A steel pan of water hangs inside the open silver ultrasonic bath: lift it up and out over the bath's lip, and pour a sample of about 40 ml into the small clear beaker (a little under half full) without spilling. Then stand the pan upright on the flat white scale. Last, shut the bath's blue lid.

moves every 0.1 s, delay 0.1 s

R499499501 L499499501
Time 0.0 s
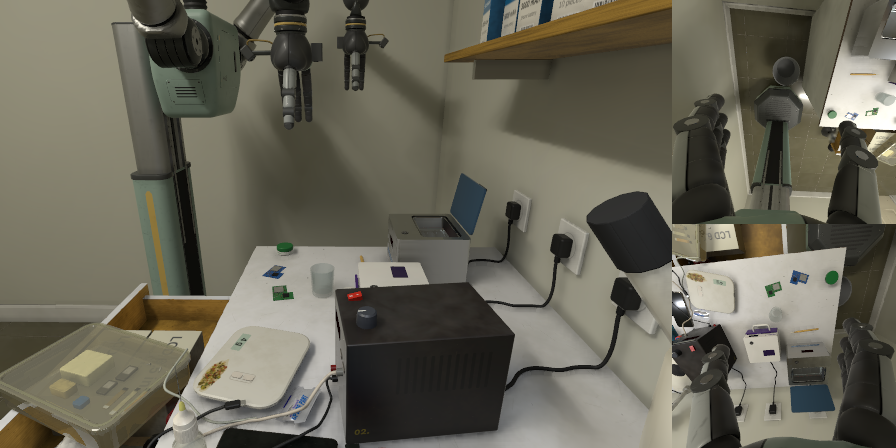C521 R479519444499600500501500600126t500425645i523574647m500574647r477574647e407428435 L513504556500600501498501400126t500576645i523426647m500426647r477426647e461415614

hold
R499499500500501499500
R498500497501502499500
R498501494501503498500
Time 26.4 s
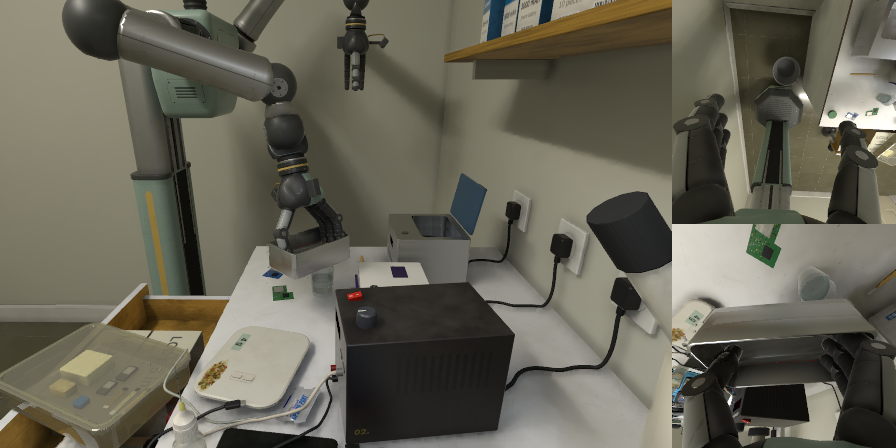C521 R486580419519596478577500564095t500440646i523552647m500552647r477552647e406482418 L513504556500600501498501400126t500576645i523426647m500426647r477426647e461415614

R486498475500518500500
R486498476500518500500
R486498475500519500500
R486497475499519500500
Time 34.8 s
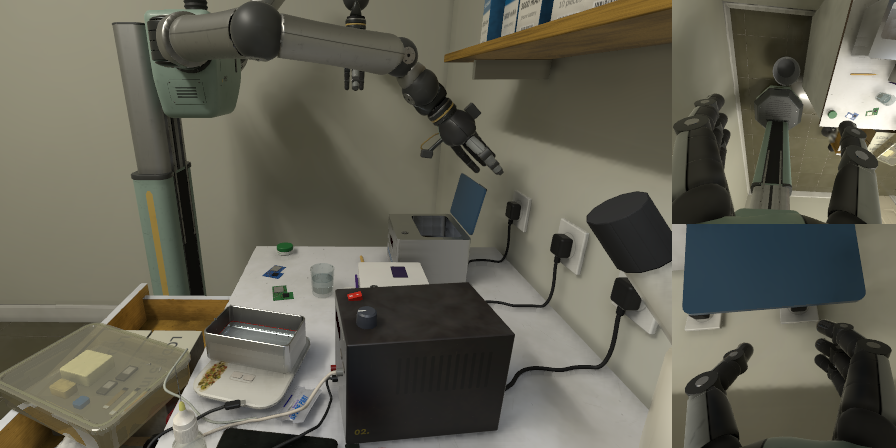C521 R586548466571571498502500600073t500454645i523545647m500545647r477545647e464482445 L513504556500600501498501400126t500576645i523426647m500426647r477426647e461415614

R500502501
hold
hold
R494499501
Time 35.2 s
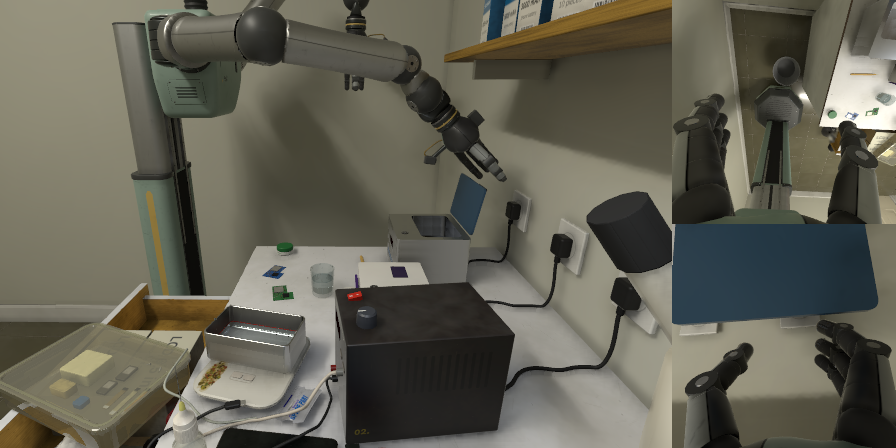C521 R588551466571571499502500600073t500454645i523545647m500545647r477545647e466483446 L513504556500600501498501400126t500576645i523426647m500426647r477426647e461415614

R488501501500500501500
R480501501500500504500
R473501501500500505500
R470503502500500506500
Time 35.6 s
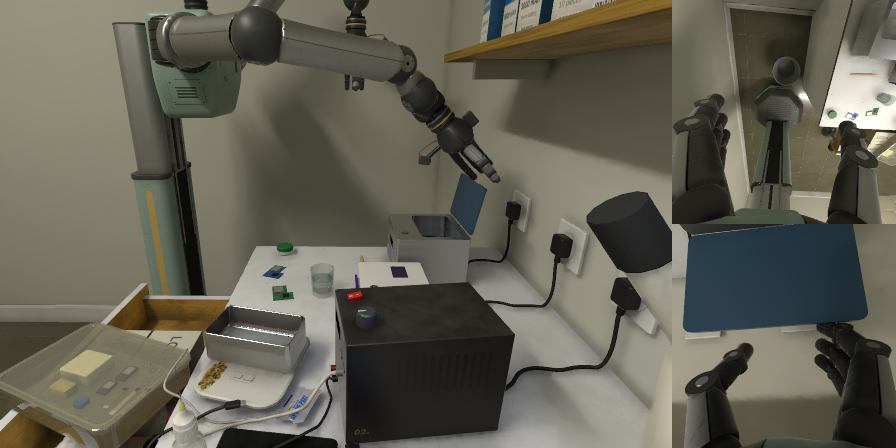C521 R582552466568573499502500600073t500454645i523545647m500545647r477545647e462482442 L513504556500600501498501400126t500576645i523426647m500426647r477426647e461415614

R469506502500500507500
R470510502500500507500e492497492
R472513501500500506500
R474515501500500507500
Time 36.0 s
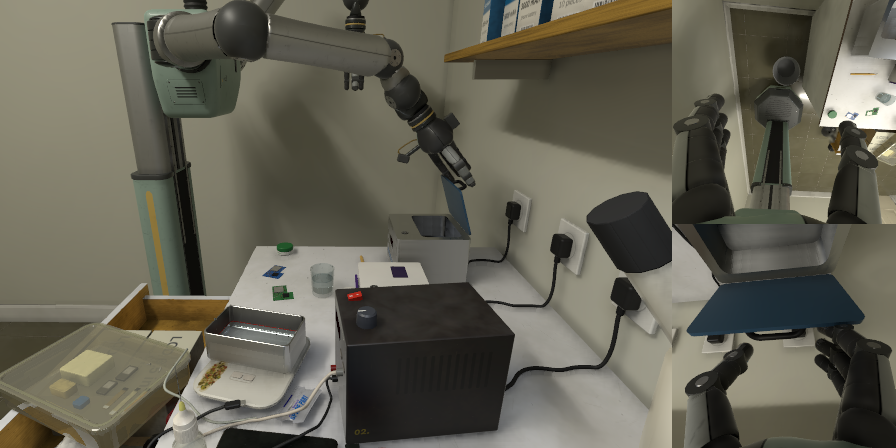C521 R570555466562579499502500600073t500454645i523545647m500545647r477545647e458482438 L513504556500600501498501400126t500576645i523426647m500426647r477426647e461415614

R476517501500500508500
R478519502500500508500
R481521502500499507500
R486519502500499506500
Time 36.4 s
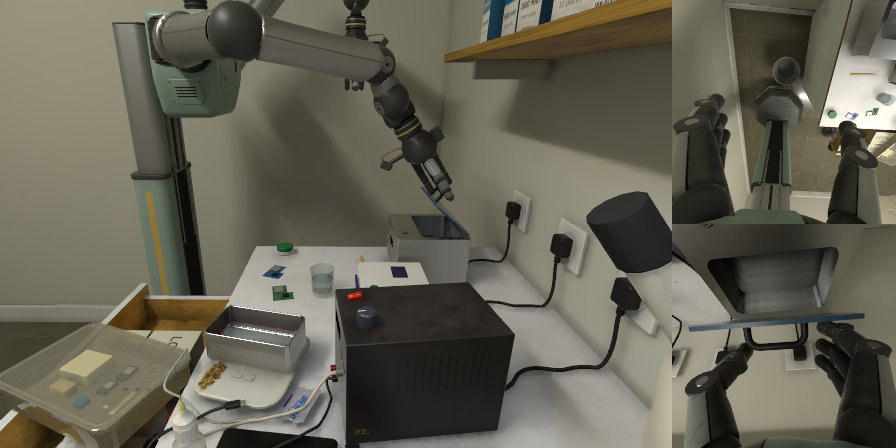C521 R560563466553585499502500600073t500454645i523545647m500545647r477545647e456483437 L513504556500600501498501400126t500576645i523426647m500426647r477426647e461415614

R490517501500500506500
R494515501500500505500
R496512501500500503500
R496508501500500502500
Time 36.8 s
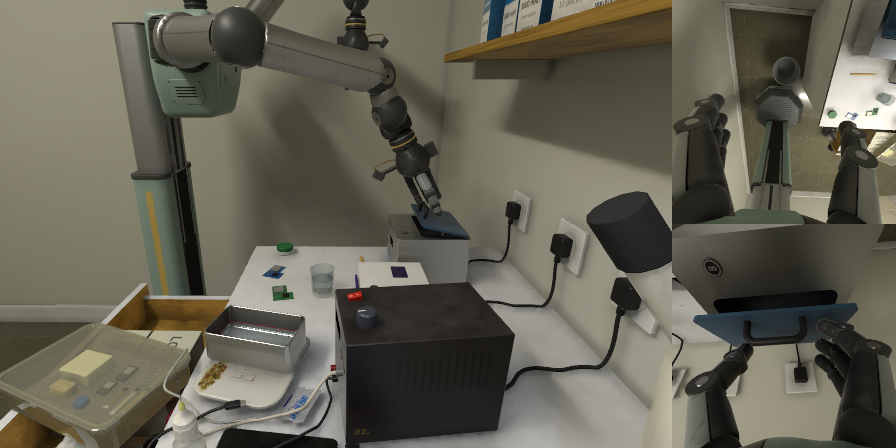C521 R556571466546589499501500600073t500454645i523545647m500545647r477545647e457485438 L513504556500600501498501400126t500576645i523426647m500426647r477426647e461415614

R497504501
R498501501500500501500
hold
hold
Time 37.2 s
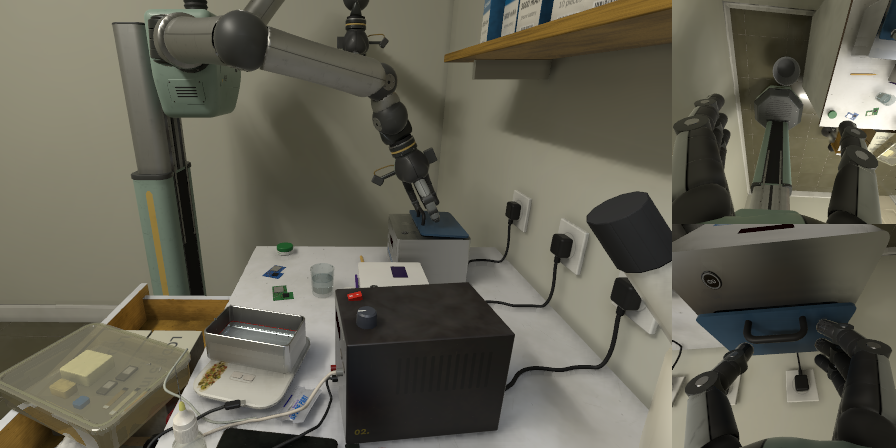C521 R555574466543590499501500600073t500454645i523545647m500545647r477545647e458486439 L513504556500600501498501400126t500576645i523426647m500426647r477426647e461415614

R499499501
R499500501
R499501501
R499501501
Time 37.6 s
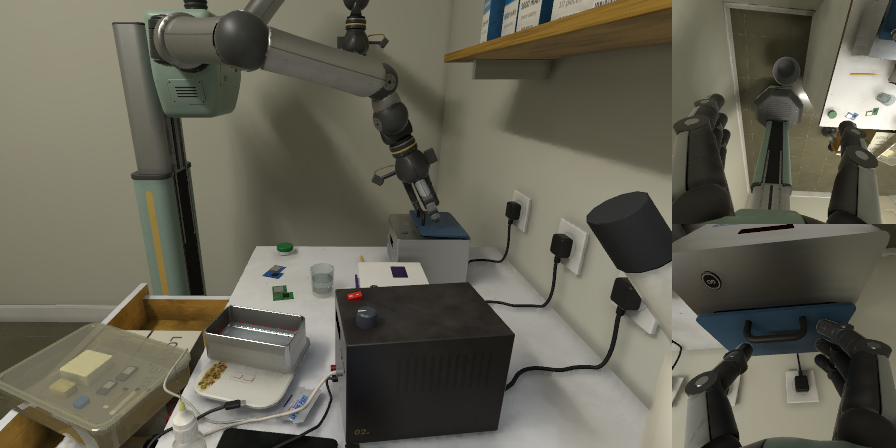C521 R555574466543590499501500600073t500454645i523545647m500545647r477545647e458486439 L513504556500600501498501400126t500576645i523426647m500426647r477426647e461415614

R499501501
R498502501
R498502501
R499499501
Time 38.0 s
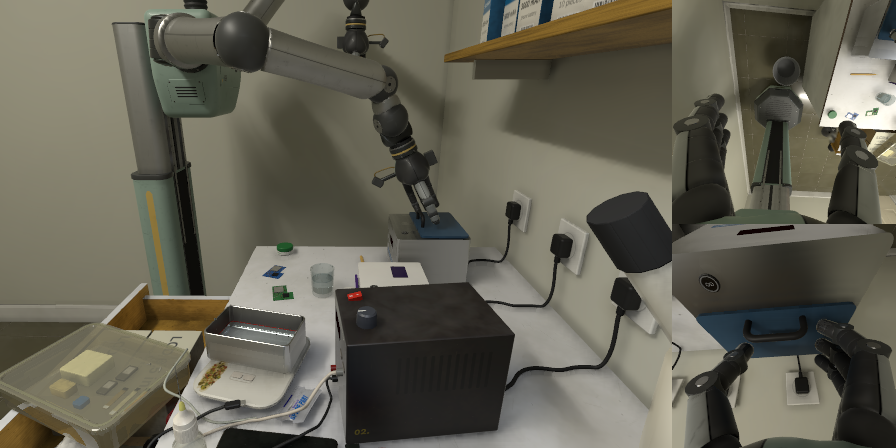C521 R555575466543590499501500600073t500454645i523545647m500545647r477545647e458486439 L513504556500600501498501400126t500576645i523426647m500426647r477426647e461415614

hold
hold
hold
hold
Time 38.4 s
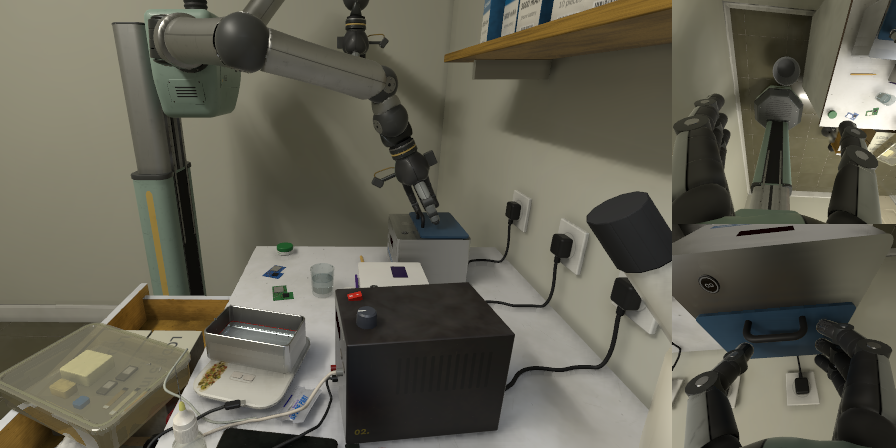C521 R555575466543590500501500600073t500454645i523545647m500545647r477545647e458486439 L513504556500600501498501400126t500576645i523426647m500426647r477426647e461415614

hold
R499498501t500499500
R497492501t500496500i500504500m500504500r500504500
R495485501t500492500i500508500m500508500r500507500
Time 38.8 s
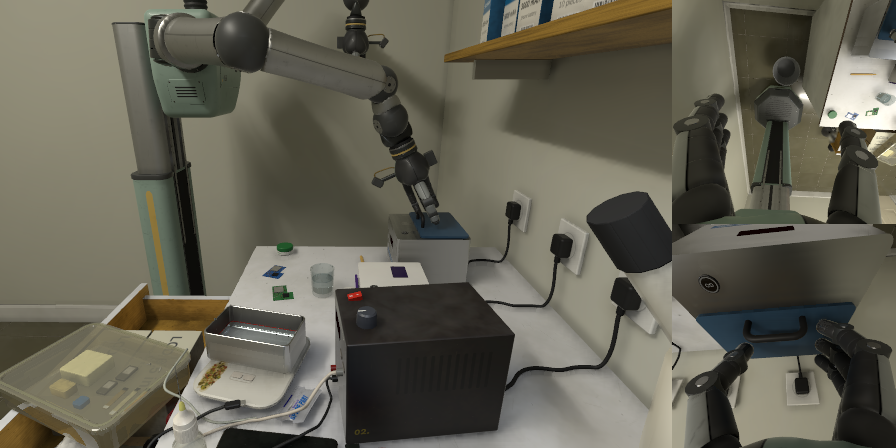C521 R555575466543590500501500600073t500454645i523545647m500545647r477545647e458486439 L513504556500600501498501400126t500576645i523426647m500426647r477426647e461415614

R491475501t500489500i500510500m500511500r500510500
R486466501t500488500i500511500m500512500r500512500
R477462501t500487500i500511500m500512500r500512500
R466464502t500487500i500512500m500512500r500512500
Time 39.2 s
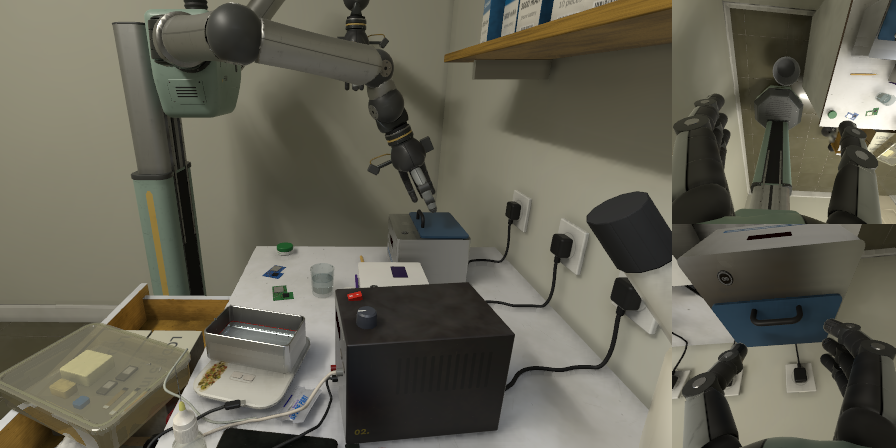C521 R550563466543590499501500600095t500443645i523556647m500557647r477556647e452481434 L513504556500600501498501400126t500576645i523426647m500426647r477426647e461415614

R460470502t500487499i500512499m500511499r500512499
R457476502t500487500i500512500m500510500r500512500
R461481502500500501500t500492501m500509500
R468485502t500495500i500505500r500505500
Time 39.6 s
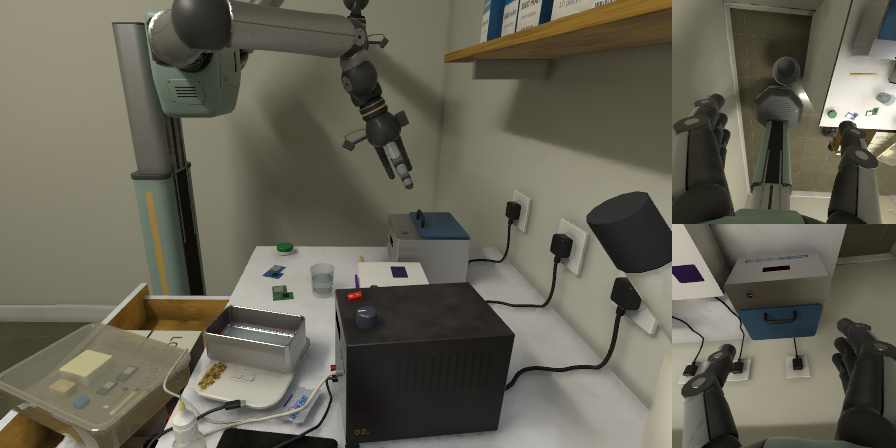C521 R535552466544590499501500600121t500430645i523569647m500569647r477569647e442479428 L513504556500600501498501400126t500576645i523426647m500426647r477426647e461415614

R478489502t500498499m500502500r500501500
R486493501
R493496501
hold
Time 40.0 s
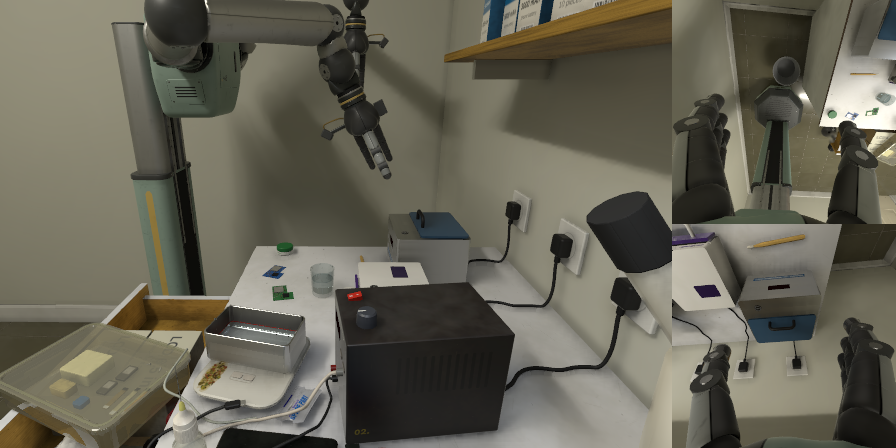C521 R525548467543590499501500600126t500425645i523574647m500574647r477574647e435478424 L513504556500600501498501400126t500576645i523426647m500426647r477426647e461415614

Rt500499500
hold
hold
hold
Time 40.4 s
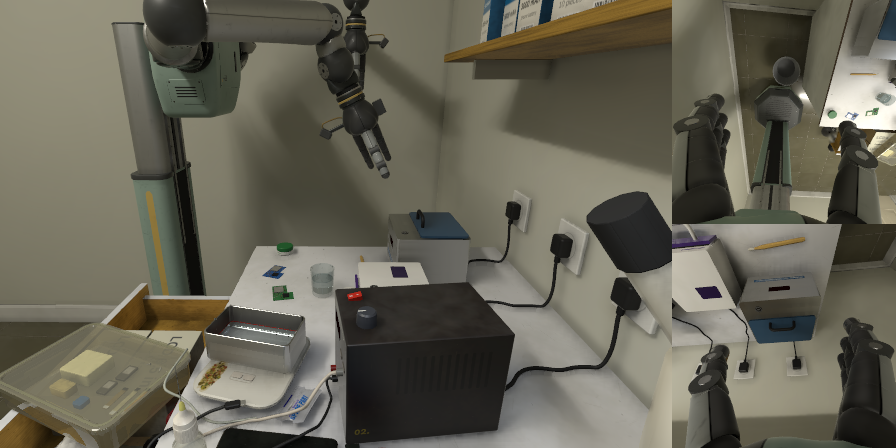C521 R525548467543590499501500600126t500424645i523574647m500574647r477574647e435478424 L513505556500600501498501400126t500576645i523426647m500426647r477426647e461415614

hold
hold
hold
hold
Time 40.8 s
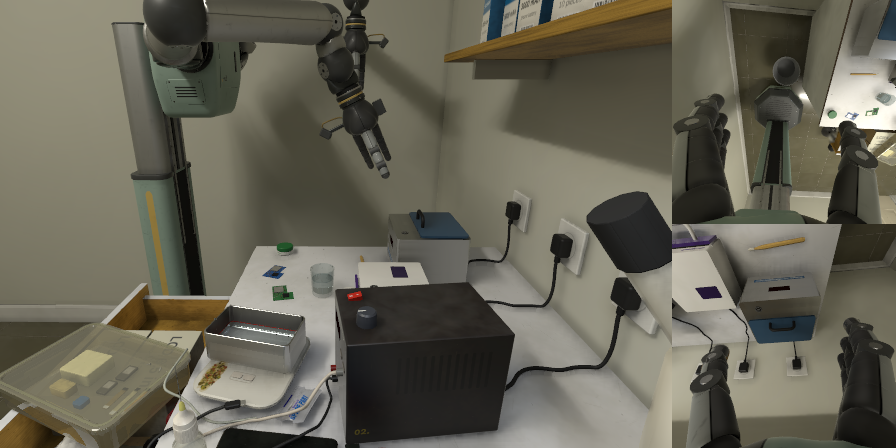C521 R525548467543590499501500600126t500424645i523574647m500574647r477574647e435478425 L513504556500600501498501400126t500576645i523426647m500426647r477426647e461415614

hold
hold
hold
hold
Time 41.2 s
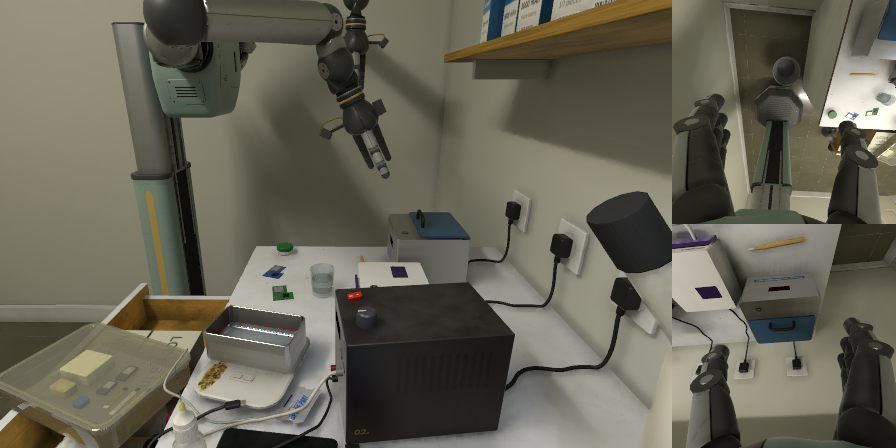C521 R525548467543590499501500600126t500424645i523574647m500574647r477574647e435478425 L513504556500600501498501400126t500576645i523426647m500426647r477426647e461415614

hold
hold
hold
hold
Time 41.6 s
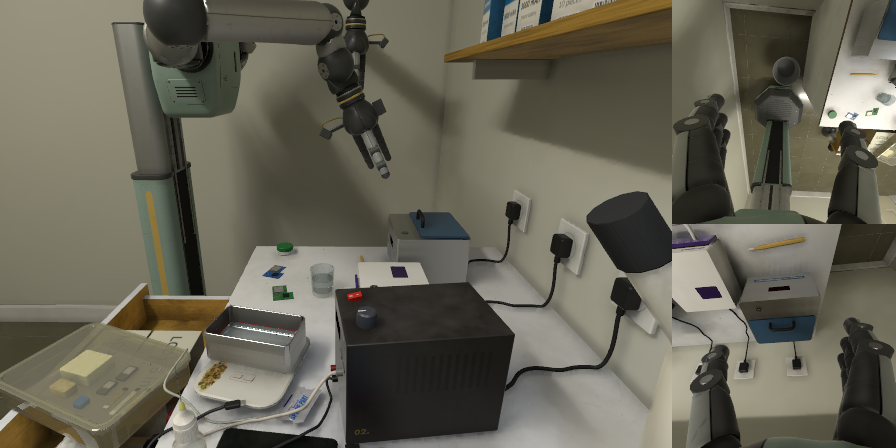C521 R525548467543590499501500600126t500424645i523574647m500574647r477574647e435478425 L513504556500600501498501400126t500576645i523426647m500426647r477426647e461415614

done
